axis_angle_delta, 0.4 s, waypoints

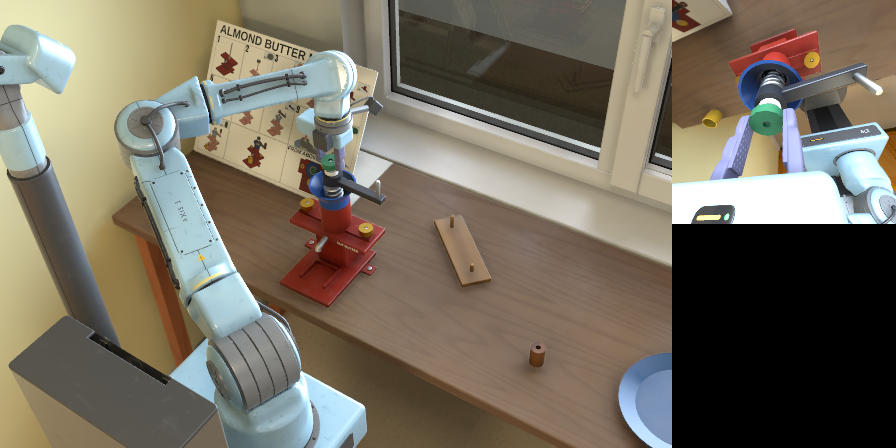R 513 171 263, 0 0 -100, -8 -100 0, 35. Camera -475 -620 1295, 56 46 -68, 58 -81 -7

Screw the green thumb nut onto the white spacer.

position: -1.2 0.6 0.0; rotation: 0.00 0.00 -1.00 44.6; gripper: 0.0
